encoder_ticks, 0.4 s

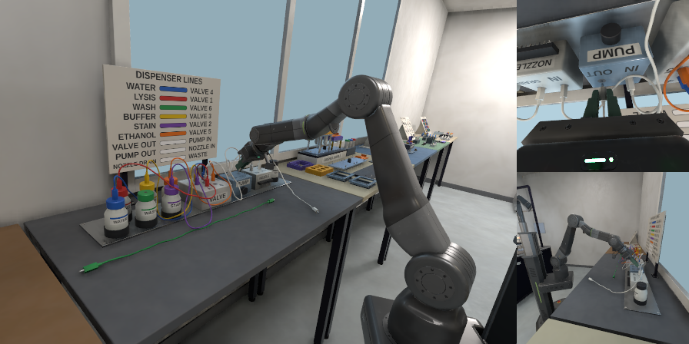R joints 31 41 65 -1 29 1, 656 -440 112, 60 -37 -71, 53 85 0, 14. Torso joints 331. Base. Camera 370 615 410, 19 -94 -28, -97 -22 9
2403,2517,2787,2035,2375,2064,14,331,0,0,2048

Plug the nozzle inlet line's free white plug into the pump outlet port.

2403,2530,2791,2031,2367,2066,0,331,0,0,2048
